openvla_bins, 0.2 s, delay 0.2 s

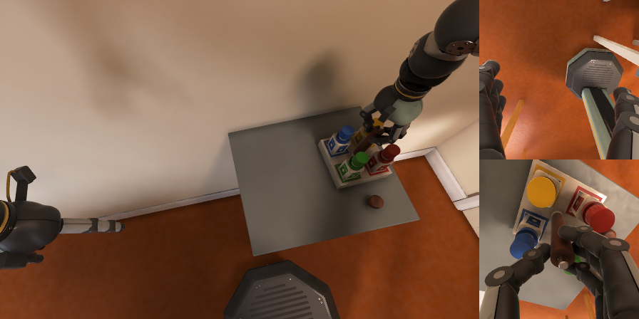R 353 -72 589, 9 45 89, 67 64 -39, 20, tips 0 -17 145, 23 8 144, 0 21 148, -23 8 145. L -307 144 427, 6 41 91, 97 -22 4, 126, tips 0 76 145, 23 -74 147, 0 -74 147, -23 -74 147. Base. Camera 707, -6 -41 -91

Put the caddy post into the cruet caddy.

129 127 128 133 160 200 12 128 128 128 128 128 128 128 128 128 128 128 128 128 128 128 128 128 128 255 128 128 128 128 128 128 128 128 128 128 128 128 128 128 128
